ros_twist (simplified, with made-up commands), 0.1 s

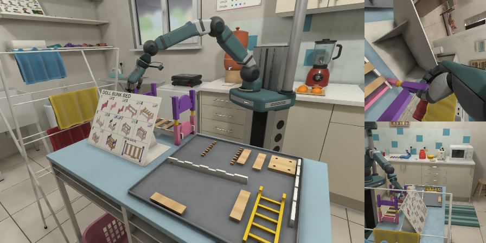R 737 -89 250, 8 -47 -88, 83 52 -20, 15, tips 16 32 124, 21 62 125, 5 62 126. Base. Camera 850 930 462, -32 -87 -37, -93 36 -4

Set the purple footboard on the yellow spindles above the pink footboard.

twist: {linear: {x: 0.000, y: 0.000, z: 0.000}, angular: {x: -0.02, y: -0.01, z: -0.01}}
gripper: {position: 0.000}
thumb: {thumb_x: 0.000, thumb_y: 0.000, thumb_z: 0.000}
index: {index_x: 0.000, index_y: 0.000, index_z: 0.000}
middle: {middle_x: 0.000, middle_y: 0.000, middle_z: 0.000}
cmd_vel: {linear: {x: 0.000, y: 0.000}, angular: {z: 0.00}}
